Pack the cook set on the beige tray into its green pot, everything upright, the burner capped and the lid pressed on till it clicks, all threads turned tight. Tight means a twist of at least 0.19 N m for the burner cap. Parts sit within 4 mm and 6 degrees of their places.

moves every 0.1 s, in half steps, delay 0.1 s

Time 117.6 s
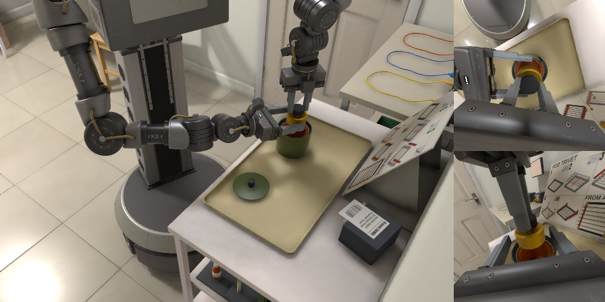C544 R551684475593512534534500406078e424674447 L550677475499600500596500528035e597584505

Re506498502 L500498500500490500500
L500498500500496500500
hold
hold
hold
R500500500500500500460
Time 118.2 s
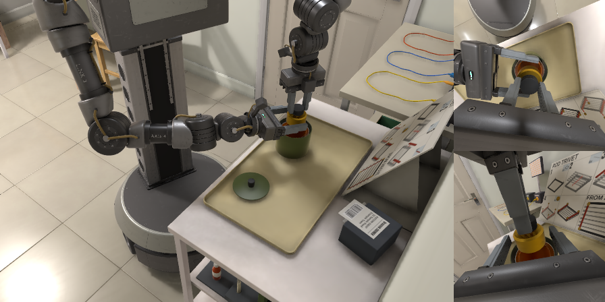C544 R553684476593512534534500406078e425674447 L550677475499600500595500533035e597584505

R500500500500500500460
R500500500500500500460
R499500502500500500460
R499500502500500500460
R499500502500500500490 L500500500
R499500502500500500490
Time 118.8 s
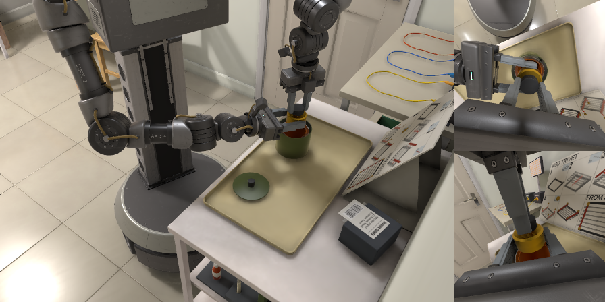C544 R553684476593512534534500406054e425674447 L550677475499600500595501532035e597584505

R500498500500500500490
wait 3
R499500502
hold
hold
L500500500498528499500
L500500500498560499500
L500500500500590500500
L498500499500604500500
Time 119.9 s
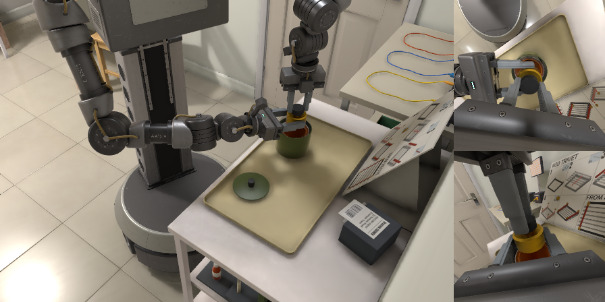C544 R553684476593512534534500406054e425674447 L550677475499600500600501498035e597584505

L498500499500612500500e498494496
L498500499498614499500
R500498500 L500500500498616499500
L500500500500614500500e500498500
L500500500500616500500
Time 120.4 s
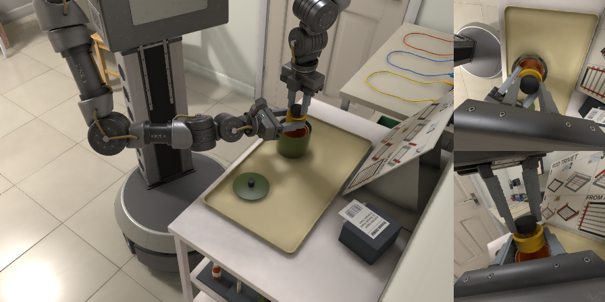C544 R552684476593512534534500406054e425674447 L550677475500600500553501415035e597583504

L500500500500614500500e498494496
L498498499500614500500
L500500500500614500500
L499502502499614502500
L500500500499614502500e499498502
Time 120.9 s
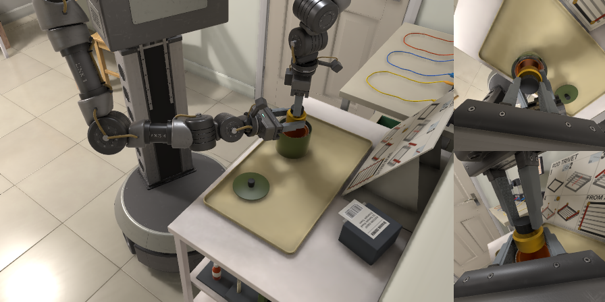C544 R552684476593512534534500406054e425673447 L550677475500600501467500405035e596583504

L500500500500614500500
L497500500500614500500
L497500500500616500500e500492497
L499500502500616500500
L500500500500614500500
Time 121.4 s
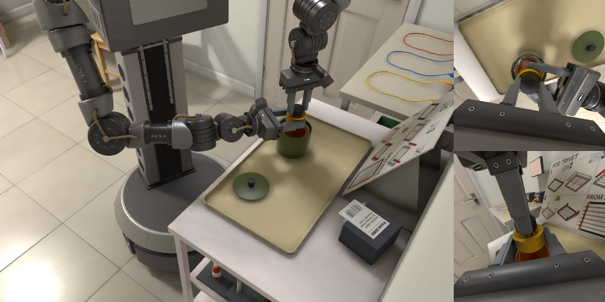C544 R552684476593512534534500406054e425673447 L550677475500600500401500485035e596582504

L500500500500614500500
L500500500500614500500e500496500
L500500503500614500500
L499500502500614500500
L500500500500614500500e500498500
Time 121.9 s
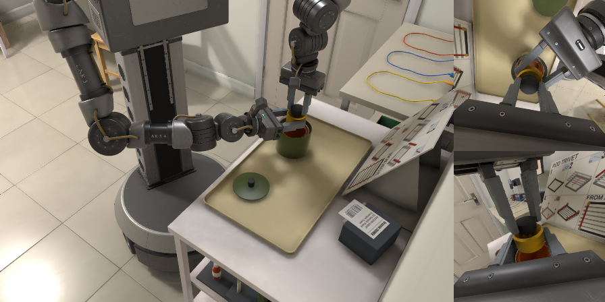C544 R553684476593512534534500406054e425674447 L550678475500600500434500575035e596582504

L500500500500614500500
L500500500500614500500
L500500500500614500500e497492495
L500500500500612500500
L500500500500600500500
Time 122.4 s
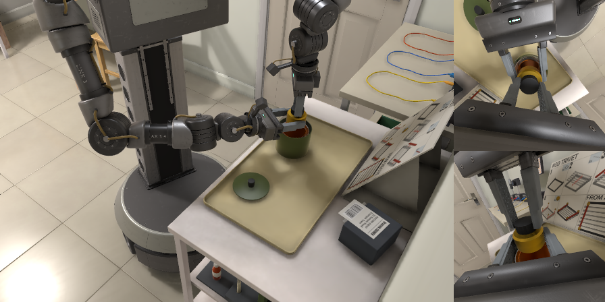C544 R553684476593512534534500406054e425674447 L550678475499600500517500599035e596581504

L499502502500580500511
L500500500500550500500
L500500500500518500500
L500500500500478500500
L500500500500444500500
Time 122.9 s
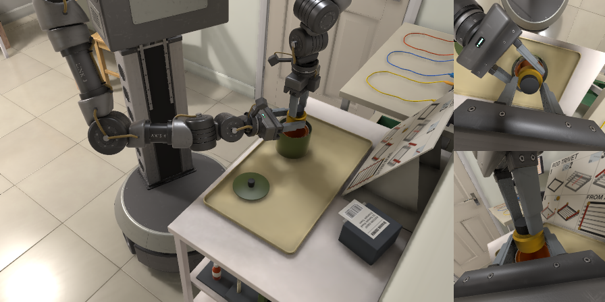C544 R552684476593512534534500406054e425673447 L550678475499600500556500583046e596581504

L500500500501416498500e500496497
L500500500501400498500
L500500500500390500500
L499500502500388500500
L500500500500388500500e499502502
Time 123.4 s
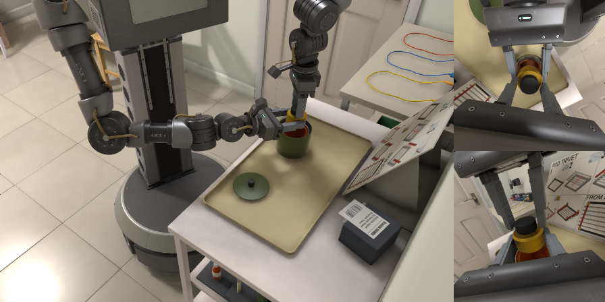C544 R552684476593512534534500406054e425673447 L550678475499600500475499597046e596582504

L500500500501388498500
L500498500501388498500
L498498499500388500500e500498500
L499500502498388499500
L500500500498388499500
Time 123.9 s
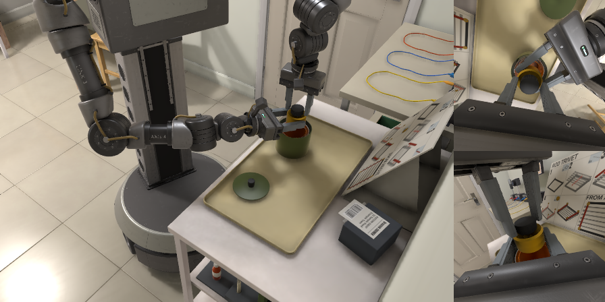C544 R553684476593512534534500406054e425674447 L550678475500600500406500534046e596582504

L500500500500388500500
L500500500500388500500
L500500500500388500500e500500500
L499500502500390500500
L500498500500388500500
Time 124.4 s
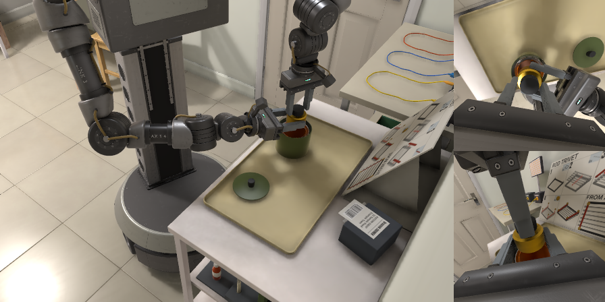C544 R553684476593512534534500406054e425674447 L550678475500600500419500441046e596583504

L499500502502388501500e497498498
L500500500502388501500
L498500499501388498500
L500500500501388498500
L499500502500390500500
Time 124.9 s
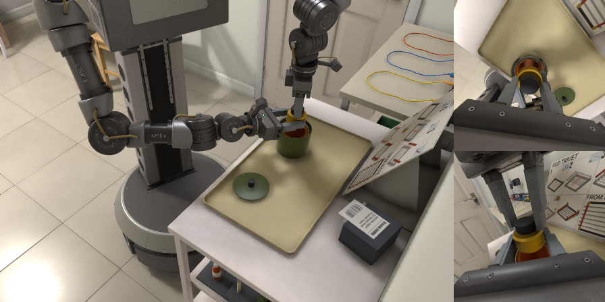C544 R553684476593512534534500406054e425673447 L550678475500600500503500400046e596583504

L500500500500388500500e502498501
L500498500500388500500
L500498500500388500500
L497500500500392500500
L500500500500402500500
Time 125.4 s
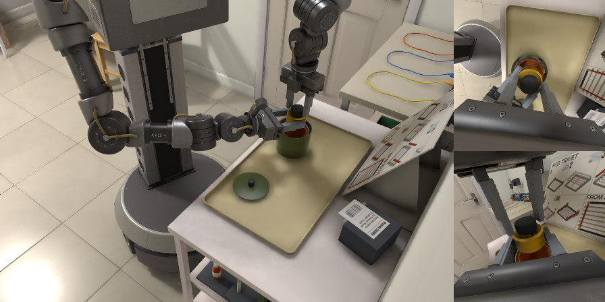C544 R552684476593512534534500406054e425673447 L550678475500600500584500446046e597584504

L500500500500422500500
L500500500500452500500
hold
hold
L500500500500500500460
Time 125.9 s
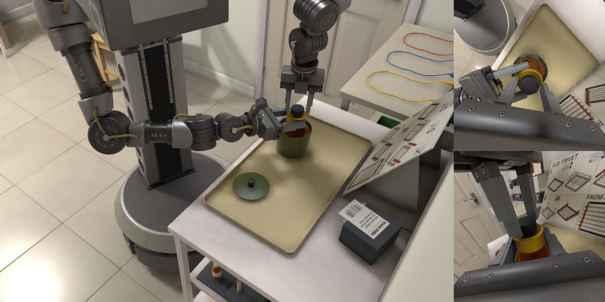C544 R553684476593512534534500406054e425673447 L550678475500600500598500480046e597585505

L500500500500500500460
L500500500500500500460
L500498500500500500464
Le497490498
hold
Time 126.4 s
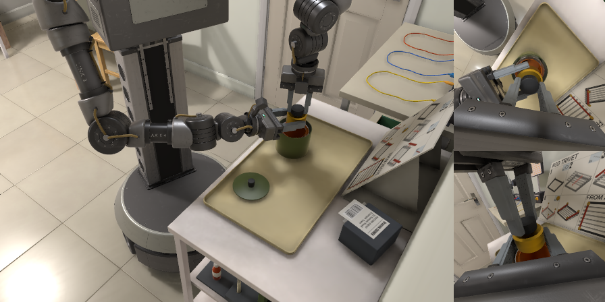C544 R553684476593512534534500406054e425673447 L550678475500600500598500480035e597584505

hold
hold
hold
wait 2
L500500500500532500505
L500500500500564500500
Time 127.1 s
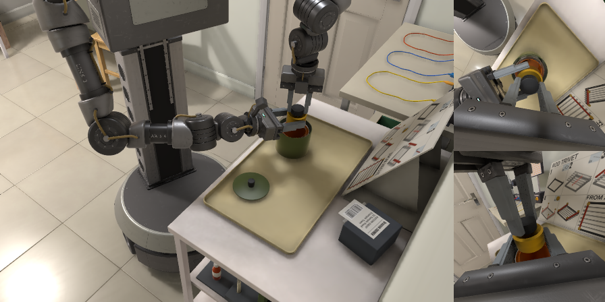C544 R553684476593512534534500406054e425674447 L550678475500600500598500478035e597584504

L500500500500594500500
L499500502500608500500
L499500502500618500500e497496498
L500500500500618500500
L500498500500620500500
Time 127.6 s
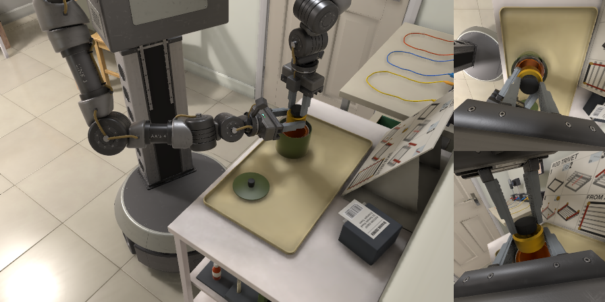C544 R552684476593512534534501406054e425675447 L550678475500600500547500412035e597584505

L500498500500620500500e498492496
L500500500500620500500
L500500500500618500500
L499502502500618500500
L500500500498620499500e498496499
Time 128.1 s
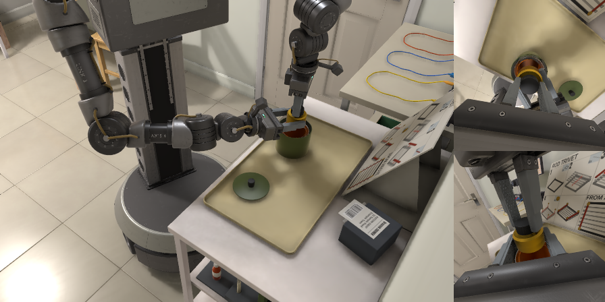C544 R553684476593512534534500406054e425674447 L550678475499600500448500415035e597583504

L500500500498620499500
L500498500500620500500
R500498500500500500500 L500498500500622500500e497492495
L500500500500622500500
L500500500498620499500
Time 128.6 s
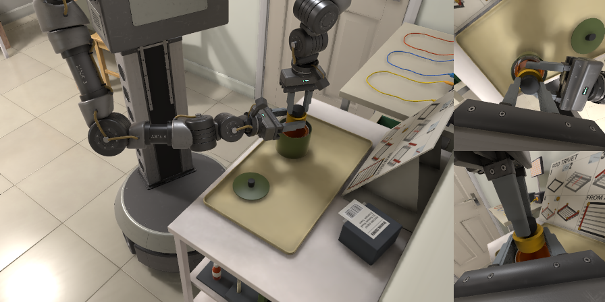C544 R553684476593512534534500406054e425674447 L550678475499600500400499492035e596583504

L499502502500618500500
L500500500500602500500
L500500500500588500500e498494499
L497498500500578500505
R499498502 L497498500500574500500
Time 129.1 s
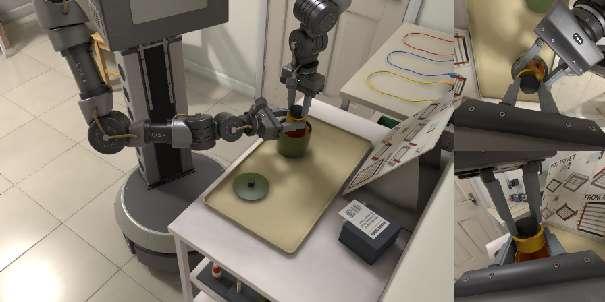C544 R553684476594512532532500405054e424674448 L550679475500600500437500578036e596582503

L500498500500570500500
L499500502500568500505
L500500500500560500500
L500500500500550500500
L499500502500532500500
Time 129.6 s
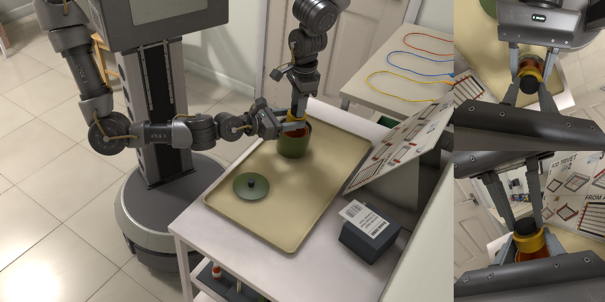C544 R553684475594512532532500405054e424674448 L550678475500600500486500599036e596582503

L499498502500516500500
hold
hold
hold
R500500500500496500520
hold
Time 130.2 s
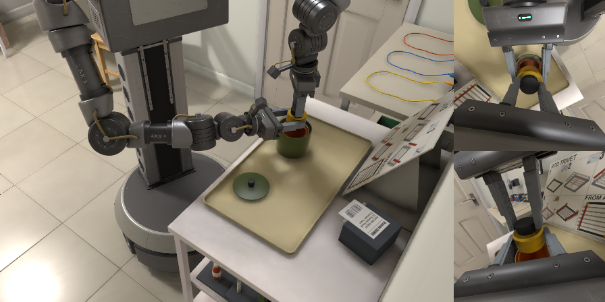C544 R553684476594512533533500406054e424674448 L550678475500600500495500600035e596582504

R499500502500498500500
R499500502
hold
hold
hold
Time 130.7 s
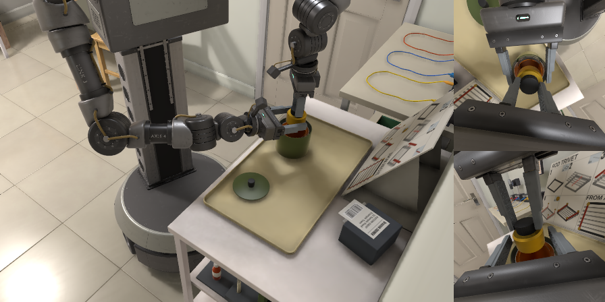C544 R553684476593512534534500406074e425674447 L550678475500600500496500600035e596582503

hold
R484500495 L500500500500500500490
R464500487500500500467
R437502473500502503500
R419502464501506506500
R416510451500518516500
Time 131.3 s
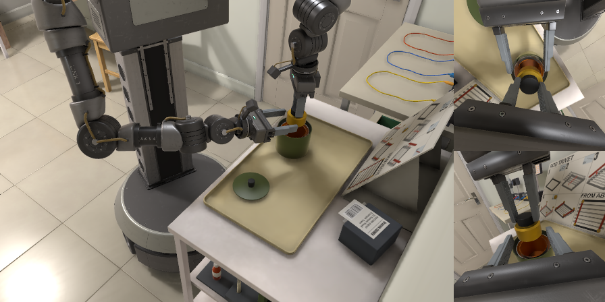C544 R541685471594514532532501405053e413675444 L550678475500600500496500600035e596582504

R425520443500532526500 L498500499
R433526436499540533500 L500514500
R436530433501544537500 L500530503e501516496
R436528433501546537500 L500548503
R434528435501546537500 L500558500
